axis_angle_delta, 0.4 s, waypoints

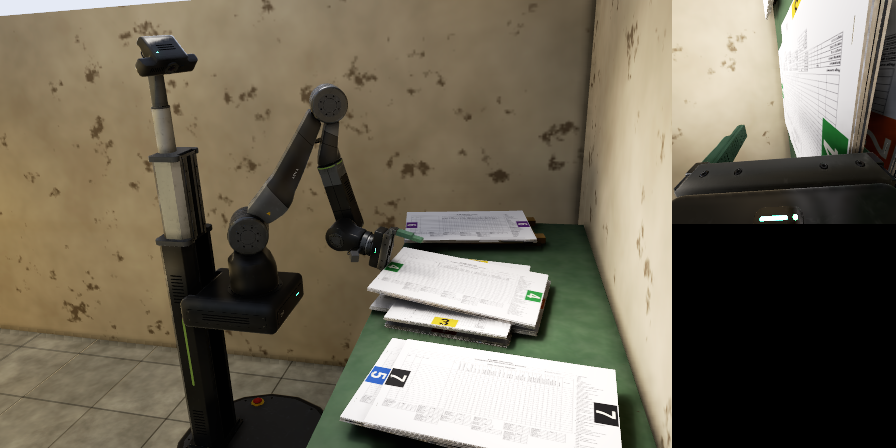R 543 18 943, 96 -15 -22, -21 3 -98, 110. Base. Camera 777 -1440 1562, -28 90 -33, 96 28 -6

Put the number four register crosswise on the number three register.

position: 0.2 -2.8 -0.7; rotation: 0.23 0.70 -0.68 27.7
base: 0.0 0.0 0.0
